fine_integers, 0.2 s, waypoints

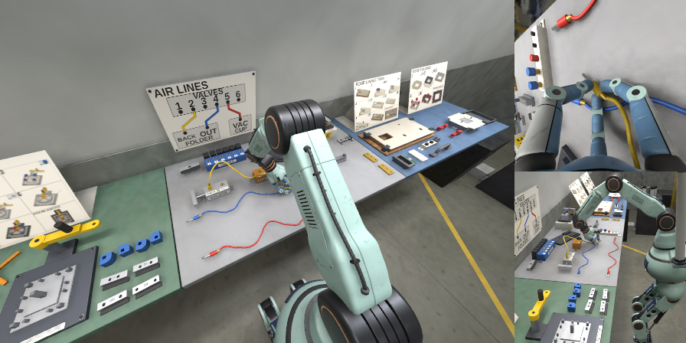R 420 -168 862, -42 -49 -76, 50 58 -65, 14, tips 0 -20 148, 12 1 145, -12 1 145. Base. Head -25 48. Camera 44 177 1521, 61 -28 -74, -42 -91 0
41965,-16753,86240,-9521,-25744,9479,1389,0,-2008,14760,1236,63,14526,-1235,84,14470,0,0,0,-4360,8390

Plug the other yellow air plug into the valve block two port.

41785,-16890,86442,-9485,-25698,9471,0,0,-1746,14668,258,143,14235,-15,-13,13950,-3,-1,0,-4340,8386
